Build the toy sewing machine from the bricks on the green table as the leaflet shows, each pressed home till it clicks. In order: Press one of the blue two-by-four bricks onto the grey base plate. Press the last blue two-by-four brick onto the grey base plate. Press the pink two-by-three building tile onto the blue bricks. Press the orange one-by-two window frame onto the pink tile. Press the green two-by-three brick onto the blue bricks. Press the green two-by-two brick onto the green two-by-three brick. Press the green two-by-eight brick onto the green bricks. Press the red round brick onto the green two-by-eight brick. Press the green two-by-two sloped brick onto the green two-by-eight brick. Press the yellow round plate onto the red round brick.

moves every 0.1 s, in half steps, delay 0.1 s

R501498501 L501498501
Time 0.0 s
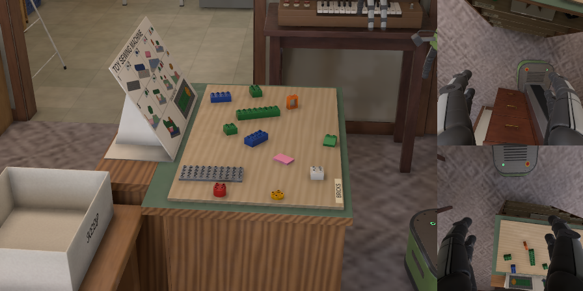C528 R612653739500600500503500400126t518426647i518574647m482574647r482426647e680612766 L636664638500600500497500600126t518574647i518426647m482426647r482574647e701623673

hold
Re499498499 Le496512499
hold
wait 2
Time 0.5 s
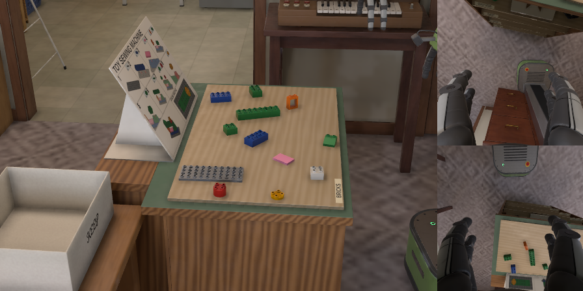C528 R612653739500600500503500400126t518426647i518574647m482574647r482426647e680612766 L636664638500600500497500600126t518574647i518426647m482426647r482574647e701624673

hold
hold
B502502500
B506508501
B512515502
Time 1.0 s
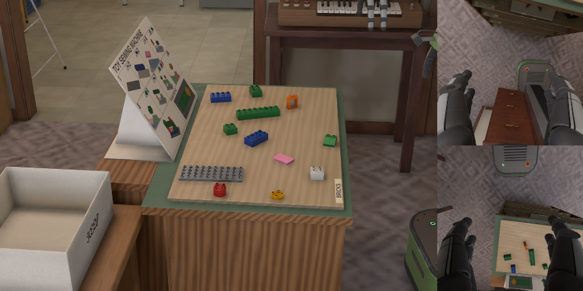C528 R612652738500600500503500400126t518426647i518574647m482574647r482426647e679612764 L636664638500600500497500600126t518574647i518426647m482426647r482574647e700624672

B517521503
R497502492 B522527504
B527534505
B532540506
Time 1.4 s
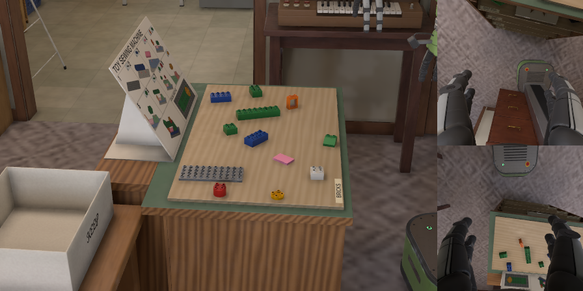C528 R604652728500600500504500400126t518426647i518574647m482574647r482426647e671612753 L630664628500600500496500600126t518574647i518426647m482426647r482574647e692624661

B535545507
B538548507
B541552508
B544554508
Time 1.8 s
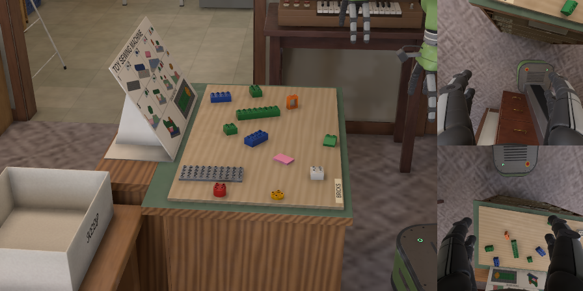C528 R592653709500600500506500400126t518426647i518574647m482574647r482426647e660612738 L619664609500600500494500600126t518574647i518426647m482426647r482574647e683624646

B545557509
B546558508
B546559509
B547558509
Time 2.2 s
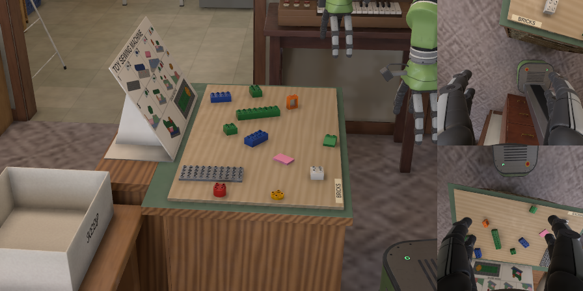C528 R575653682500600500508500400126t518426647i518574647m482574647r482426647e642612713 L604664583500600500492500600126t518574647i518426647m482426647r482574647e667624621

B546557509
B544555508
B542553507
B539549507
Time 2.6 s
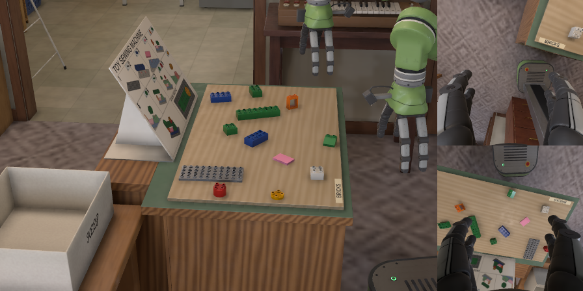C528 R556653651500600500511500401126t518426647i518574647m482574647r482426647e621612680 L588664552500600500489500599126t518574647i518426647m482426647r482574647e648624589

B536545507
B532540506
B528535505
B523529504
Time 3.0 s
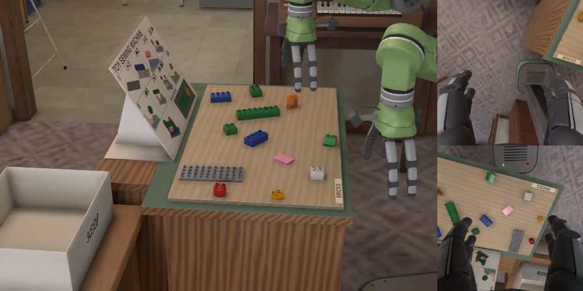C528 R545653631500600500512500401126t518426647i518574647m482574647r482426647e611612665 L578664533500600500488500599126t518574647i518426647m482426647r482574647e640624575

B518523504
B513516502
B507509501
hold
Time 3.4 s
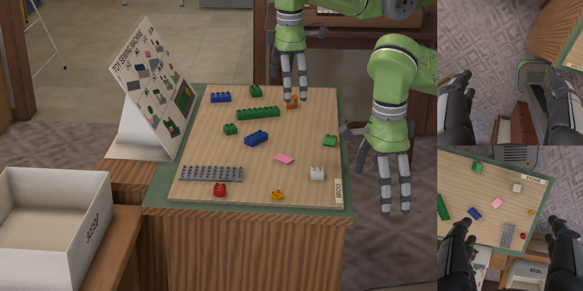C528 R538653618500600500513500401126t518426647i518574647m482574647r482426647e603612653 L572664521500600500487500599126t518574647i518426647m482426647r482574647e634624563

hold
hold
hold
hold
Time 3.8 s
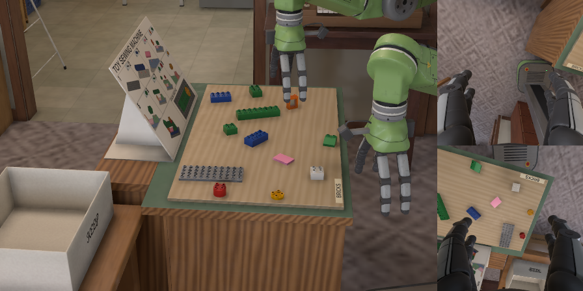C528 R538652619500600500513500401126t518426647i518574647m482574647r482426647e603612653 L573664521500600500487500599126t518574647i518426647m482426647r482574647e634624563

hold
hold
hold
hold
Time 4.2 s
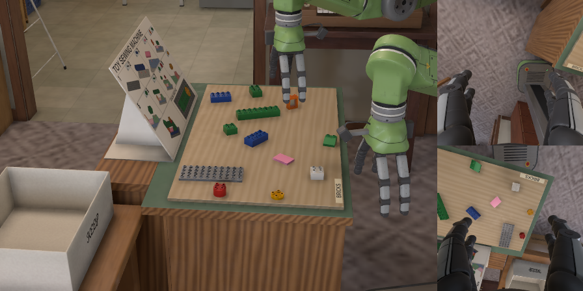C528 R538653618500600500513500401126t518426647i518574647m482574647r482426647e603612653 L572664521500600500487500599126t518574647i518426647m482426647r482574647e633624562

hold
hold
R501506501e499506499 L501506501e499506499
R500518500e499518499 L500518500e499518499
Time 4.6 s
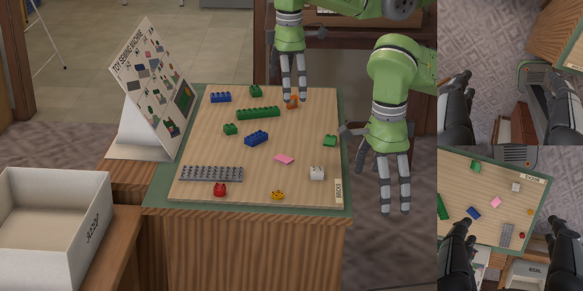C528 R538653619500600500513500401126t518426647i518574647m482574647r482426647e603612653 L573664521500600500487500599126t518574647i518426647m482426647r482574647e633624563

R501532501e500534500 L501532501e500534500
R501544501e500546500 L501544501e500546500
R503556503e500554500 L501556501e500554500
R501556501e500554500 L501556501e500554500
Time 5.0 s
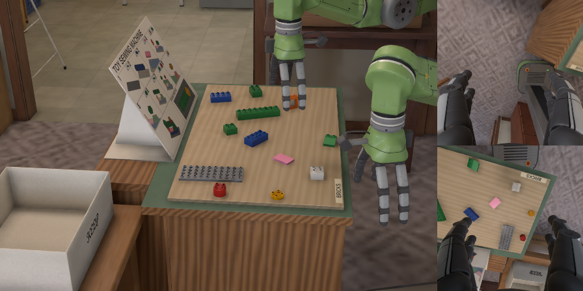C528 R538661618500600500513500401126t518426647i518574647m482574647r482426647e603621653 L572672521500600500487500599126t518574647i518426647m482426647r482574647e633633563

R501552501e500552500 L501550501e500550500
R501548501e500548500 L501546501e500548500
R503544500e500546500 L503544500e500546500
R503542500e500546500 L503544500e500546500
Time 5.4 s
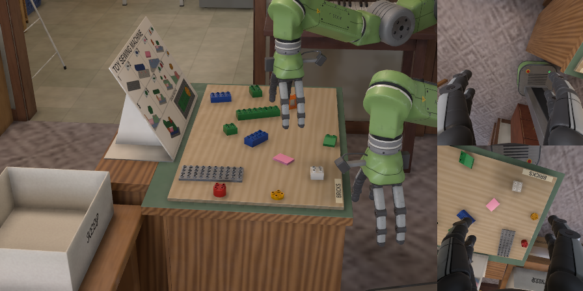C528 R538672619500600500513500401126t518426647i518574647m482574647r482426647e603631653 L572683521500600500487500599126t518574647i518426647m482426647r482574647e633643563

R501542501e499546499 L501542501e500544500
R501538501e499542499 L503538503e500542500
R501528501e497534500 L501528501e497536500
Re497518500 L501514501e496520499
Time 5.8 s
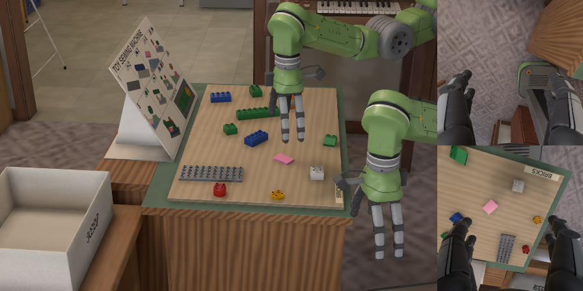C528 R538679618500600500513500401126t518426647i518574647m482574647r482426647e603638653 L572690521500600500487500599126t518574647i518426647m482426647r482574647e633650563

hold
hold
R503502503
hold
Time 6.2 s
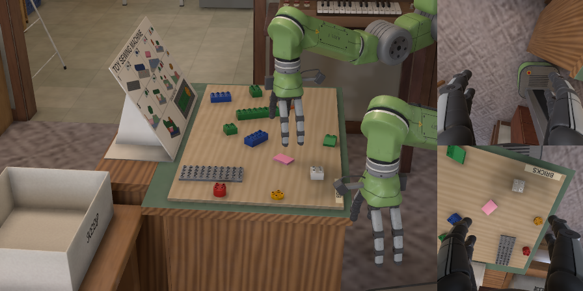C528 R538681618500600500513500401126t518426647i518574647m482574647r482426647e603640652 L572692521500600500487500599126t518574647i518426647m482426647r482574647e633653562

Rt500502500i500498500m500498500r500502500
R498502514t500508500i500492500m500492500r500508500
R492502530t500512500i500488500m500488500r500512500e498510509
R484506558t500511500i500489500m500489500r500511500e495516514
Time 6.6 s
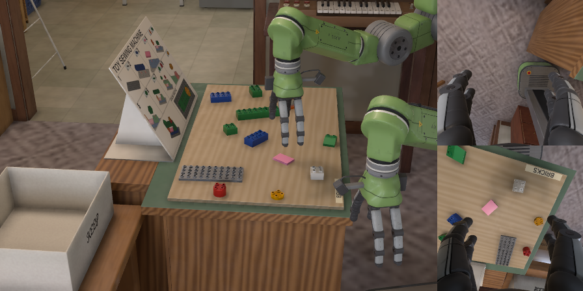C528 R538681619500600500513500401126t518429647i518571647m482571647r482429647e603641653 L572692521500600500487500599126t518574647i518426647m482426647r482574647e633653562

R475510579t500508499i500489499m500489499r500511499e494516522
R469512598t500506500i500489500m500489500r500511500e493510526
R467512607t500505500i500489500m500489500r500511500
R467512610t500506500i500488500m500488500r500512500
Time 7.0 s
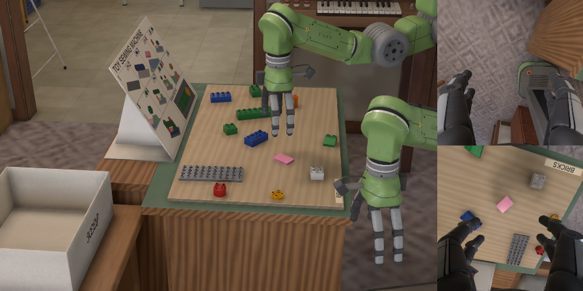C528 R532683634500600500514500401098t518442647i518556647m482556647r482444647e602644657 L572692521500600500487500599126t518574647i518426647m482426647r482574647e633653562

R465512608501502501500t500507500i500489500m500489500r500511500
R465514608t500508500i500489500m500489500r500511500
R465512608t500509500i500488500m500488500r500512500
R465512608t500509500i500495500m500495500r500505500e472490529
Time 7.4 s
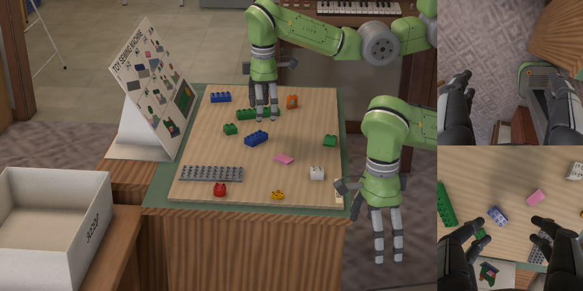C528 R525686656500600499513499401077t518450647i518543647m482543647r482457647e599644662 L572692521500600500487500599126t518574647i518426647m482426647r482574647e633653562

R467512607t500509500i500495500m500495500r500505500
R465512608501502501500t500509500i500496500m500496500r500504500
R465514608t500502499i500496499m500496499r500504499
R465512608t500511498i500481496m500481496r500519496
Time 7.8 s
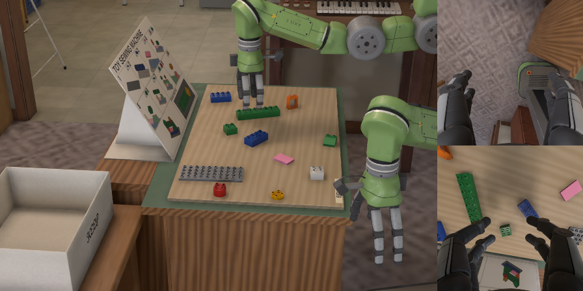C528 R517689678501600499512499401058t518461647i518535647m482535647r482465647e592643669 L572692521500600500487500599126t518574647i518426647m482426647r482574647e633653562

R465512608t500504500i500499500m500499500r500501500
R465512608t500508500i500491499m500491499r500509499
R467510607t500499501i500508502m500508502r500492502
R467512607501502501500i500506501m500506501r500494501
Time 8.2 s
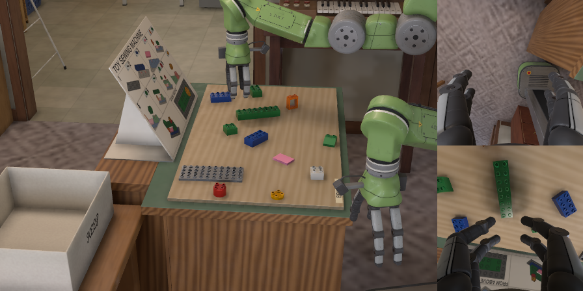C528 R510692701501600499512499401043t518468646i518527646m482527646r482473646e582641678 L572692521500600500487500599126t518574647i518426647m482426647r482574647e633653562

R465512605
R465514600
R470514588
R478518564
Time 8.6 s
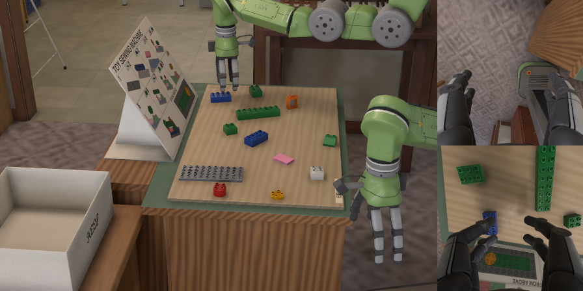C528 R502695725501600499511499401049t518467646i518533647m482533647r482468647e570635693 L572692521500600500487500599126t518574647i518426647m482426647r482574647e633653562

R488518538
R495512514
hold
hold
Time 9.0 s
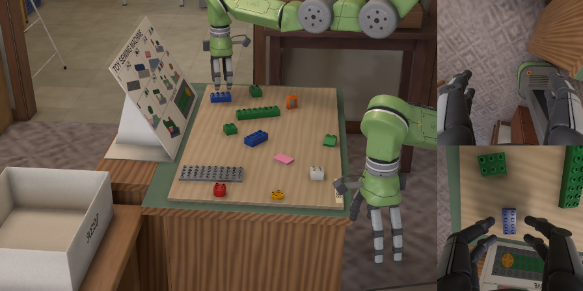C528 R499699732501600499511499401050t518467647i518533647m482533647r482467647e567634696 L572692521500600500487500599126t518574647i518426647m482426647r482574647e633653563

hold
hold
hold
hold
hold
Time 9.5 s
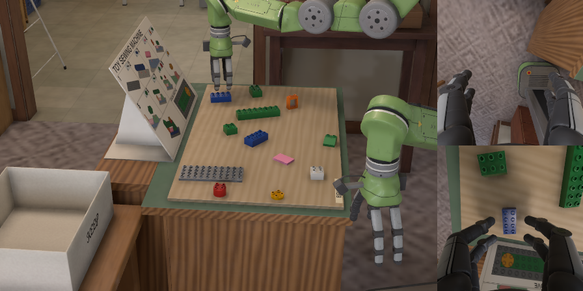C528 R499698732500600500511500401050t518467647i518533647m482533647r482467647e567634696 L572692521500600500487500599126t518574647i518426647m482426647r482574647e633653562

hold
R503496497
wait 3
R503510500
R500522500
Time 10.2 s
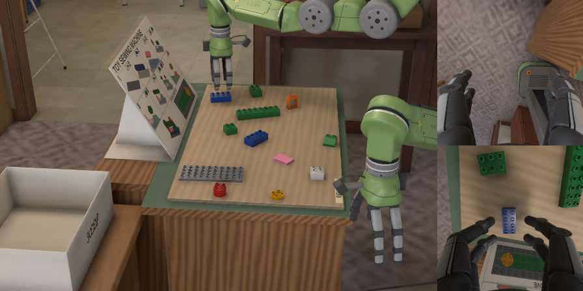C528 R499698732500600500511500401050t518467647i518533647m482533647r482467647e567634696 L572692521500600500487500599126t518574647i518426647m482426647r482574647e633653562

R499536501
R499542501
R500536500
R501524499
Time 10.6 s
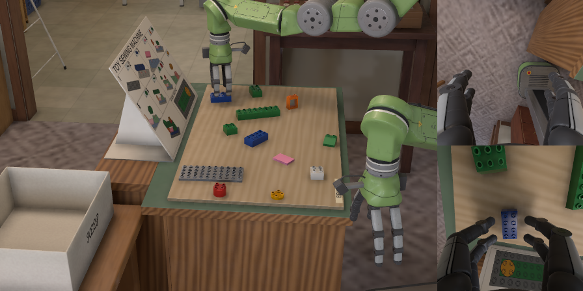C528 R499705732501600500511500401050t518467647i518533647m482533647r482467647e566636696 L572692521500600500487500599126t518574647i518426647m482426647r482574647e633653562

R501510499
hold
hold
hold
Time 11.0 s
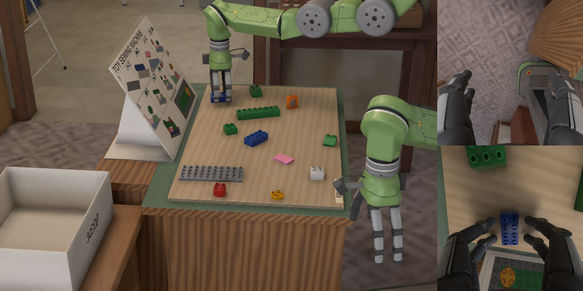C528 R499709732500600500511500401050t518467647i518533647m482533647r482467647e566637696 L572692521500600500487500599126t518574647i518426647m482426647r482574647e633653562

R503500500t500503500i500497500m500497500r500503500
Rt500508500i500491500m500491500r500509500
R501500499501502501500t500512500i500488500m500488500r500512500
R501498499t500512500i500488500m500488500r500512500
Rt500507498i500489497m500489497r500511497
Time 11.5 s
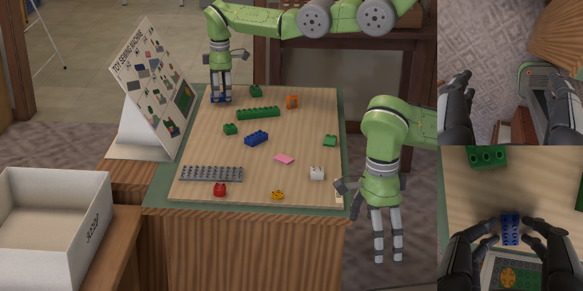C528 R498709732500600500511500401036t518474647i518526647m482526647r482474647e566637696 L572692521500600500487500599126t518574647i518426647m482426647r482574647e633653562

Rt500516494i500475490m500475490r500525490
Rt500526487i500462480m500463480r500537480
Rr500537480
R501494499t500526487i500463480m500464480r500537480
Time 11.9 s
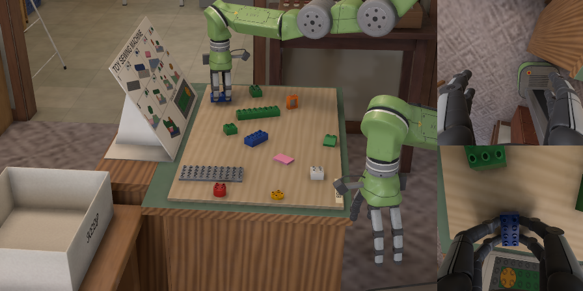C528 R499709732500600500510500401025t518479646i518520646m482520646r482479646e567638696 L572692521500600500487500599126t518574647i518426647m482426647r482574647e633653562

R501482496m500463480r500537480
R502468489t500527487i500462479m500462479r500538479
R498458463i500461478m500461479r500539479
R493456435
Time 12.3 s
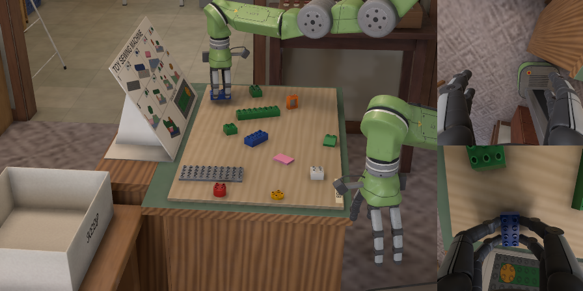C528 R498705731500600500510500401025t518480645i518521646m482520646r482480646e567637694 L572692521500600500487500599126t518574647i518426647m482426647r482574647e633653562

R490470408500504500500
R488486393499506499500
R488496387499506499500
R486498386500506500500
